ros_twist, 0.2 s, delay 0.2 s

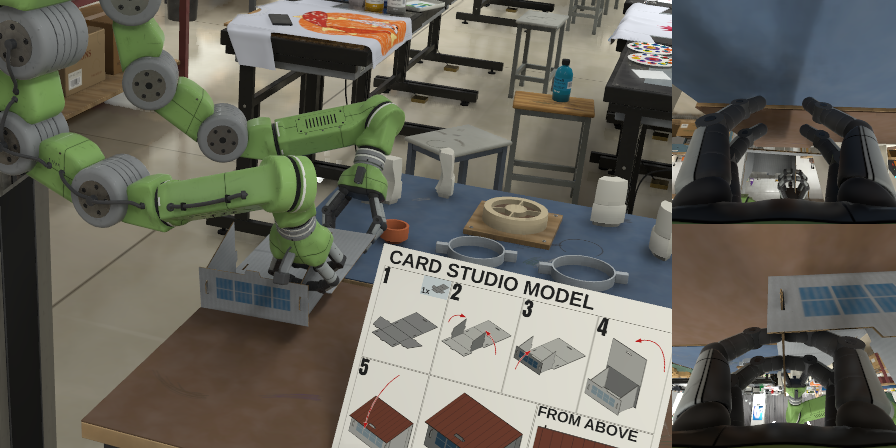R 518 -166 125, 7 55 -83, -99 13 0, 0, tips 18 -7 130, 18 6 130, -18 6 130, -18 -7 130. L 521 177 49, -8 -61 -79, 99 -13 0, 40, tips 18 28 147, 18 -28 147, -18 -28 147, -18 28 147. Base. Camera 817 -1746 897, -15 91 -39, 98 19 7

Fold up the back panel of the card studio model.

right_twist: {linear: {x: 0.000, y: 0.003, z: -0.036}, angular: {x: -0.03, y: 0.01, z: 0.00}}
right_gripper: {position: 0.000}
right_thumb: {thumb_x: 0.000, thumb_y: 0.000, thumb_z: 0.000}
right_index: {index_x: 0.000, index_y: 0.000, index_z: 0.000}
right_middle: {middle_x: 0.000, middle_y: 0.000, middle_z: 0.000}
right_ring: {ring_x: 0.000, ring_y: 0.000, ring_z: 0.000}
left_twist: {linear: {x: -0.006, y: -0.030, z: 0.111}, angular: {x: 0.00, y: 0.00, z: 0.00}}
left_gripper: {position: 0.040}
left_thumb: {thumb_x: 0.000, thumb_y: 0.000, thumb_z: 0.000}
left_index: {index_x: 0.000, index_y: 0.000, index_z: 0.000}
left_middle: {middle_x: 0.000, middle_y: 0.000, middle_z: 0.000}
left_ring: {ring_x: 0.000, ring_y: 0.000, ring_z: 0.000}
cmd_vel: {linear: {x: 0.000, y: 0.000}, angular: {z: 0.00}}
